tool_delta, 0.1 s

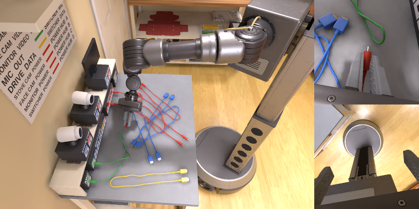R 343 412 1037, 0 100 0, 60 0 80, 110. L -162 876 585, -18 75 -63, -96 0 28, 11. Base. Camera 924, -1 78 63, 100 1 0

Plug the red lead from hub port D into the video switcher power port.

R500500500 L504513493479500523489 B500500500
